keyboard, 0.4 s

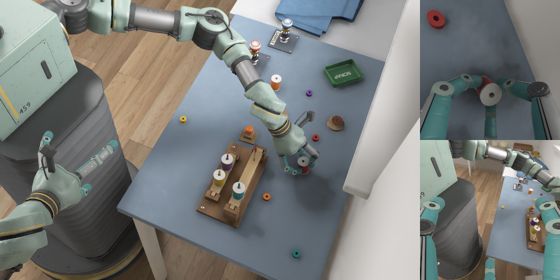R -268 838 477, 20 45 87, 83 39 -39, 142, tips 0 -82 147, 71 41 147, -71 41 147. L 271 1143 633, 52 82 -23, 75 -57 -34, 28, tips 0 20 145, 20 -10 146, -21 -10 146. Camera 1184, 0 85 53, 100 0 0

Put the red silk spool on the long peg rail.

L> a39 r75 s3 i2 e4 j4 x15 thumb 0 1 0 middle 0 -1 0
